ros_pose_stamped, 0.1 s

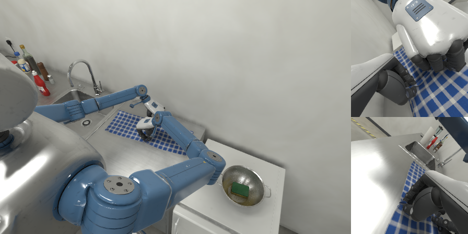R 652 83 81, 1 2 -100, -3 100 2, 0, tips 22 46 175, 32 67 177, 11 67 177, -14 58 85, -30 58 76. L 798 85 80, -1 0 -100, -3 100 0, 1, tips 23 -45 174, 32 -67 177, 7 -68 175, -14 -57 90, -30 -56 81. Camera -10 -437 1149, 63 29 -72, 45 -89 3
right_pose: {position: {x: 0.6520, y: 0.0829, z: 0.0811}, orientation: {x: -0.016, y: 1.000, z: 0.009, w: 0.006}}
right_gripper: {position: 0.0000}
right_thumb: {thumb_x: 0.0219, thumb_y: 0.0464, thumb_z: 0.1748}
right_index: {index_x: 0.0315, index_y: 0.0665, index_z: 0.1766}
right_middle: {middle_x: 0.0108, middle_y: 0.0668, middle_z: 0.1766}
right_ring: {ring_x: -0.0136, ring_y: 0.0580, ring_z: 0.0845}
right_little: {little_x: -0.0302, little_y: 0.0578, little_z: 0.0763}
left_pose: {position: {x: 0.7978, y: 0.0851, z: 0.0801}, orientation: {x: 0.017, y: -1.000, z: -0.001, w: 0.003}}
left_gripper: {position: 0.0007}
left_thumb: {thumb_x: 0.0235, thumb_y: -0.0453, thumb_z: 0.1744}
left_index: {index_x: 0.0318, index_y: -0.0669, index_z: 0.1770}
left_middle: {middle_x: 0.0069, middle_y: -0.0676, middle_z: 0.1750}
left_ring: {ring_x: -0.0139, ring_y: -0.0571, ring_z: 0.0900}
left_little: {little_x: -0.0299, little_y: -0.0560, little_z: 0.0809}

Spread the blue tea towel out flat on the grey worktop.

right_pose: {position: {x: 0.6514, y: 0.0823, z: 0.0739}, orientation: {x: -0.015, y: 1.000, z: 0.009, w: 0.004}}
right_thumb: {thumb_x: 0.0250, thumb_y: 0.0761, thumb_z: 0.1651}
right_index: {index_x: 0.0285, index_y: 0.0533, index_z: 0.1708}
right_middle: {middle_x: 0.0069, middle_y: 0.0543, middle_z: 0.1695}
right_ring: {ring_x: -0.0146, ring_y: 0.0590, ring_z: 0.0805}
right_little: {little_x: -0.0302, little_y: 0.0588, little_z: 0.0733}
left_pose: {position: {x: 0.7977, y: 0.0855, z: 0.0737}, orientation: {x: 0.016, y: -1.000, z: 0.003, w: 0.004}}
left_gripper: {position: 0.0000}
left_thumb: {thumb_x: 0.0241, thumb_y: -0.0726, thumb_z: 0.1656}
left_index: {index_x: 0.0284, index_y: -0.0536, index_z: 0.1712}
left_middle: {middle_x: 0.0072, middle_y: -0.0556, middle_z: 0.1694}
left_ring: {ring_x: -0.0139, ring_y: -0.0571, ring_z: 0.0859}
left_little: {little_x: -0.0290, little_y: -0.0569, little_z: 0.0780}
